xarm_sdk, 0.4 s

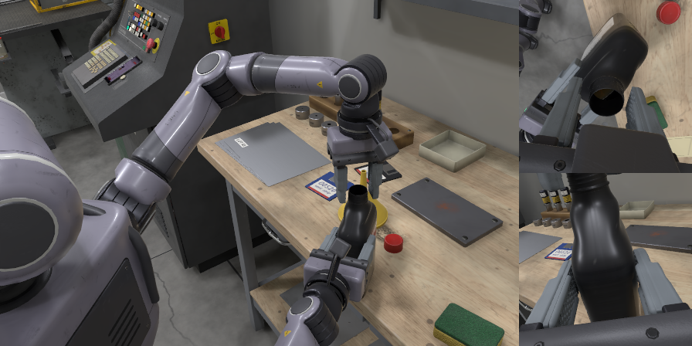R 436 340 135, 18 98 -9, 98 -18 0, 55. L 440 375 220, -1 -1 -100, 94 35 -1, 47. Camera 492 -291 712, -27 79 -55, 96 26 -10
right.set_servo_cartesian([435.6, 340.4, 134.9, -177.5, -84.9, 77.1])
right.set_gripper_position(497)
left.set_servo_cartesian([440.2, 374.7, 220.0, -179.3, 0.2, 110.7])
left.set_gripper_position(422)

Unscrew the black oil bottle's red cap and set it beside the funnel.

right.set_servo_cartesian([436.0, 340.3, 134.9, -171.9, -84.9, 71.5])
right.set_gripper_position(850)
left.set_servo_cartesian([439.9, 374.7, 220.6, -179.3, 0.2, 110.7])
left.set_gripper_position(252)
